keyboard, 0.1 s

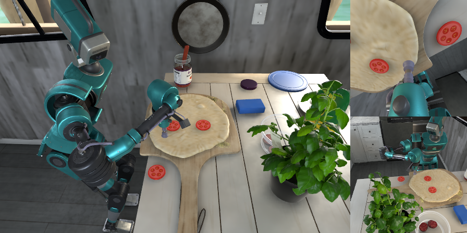R -55 596 606, 0 100 0, -44 0 -90, 40. Camera 663, -2 64 76, 100 3 0

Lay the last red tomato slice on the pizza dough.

> a5 f1 s21
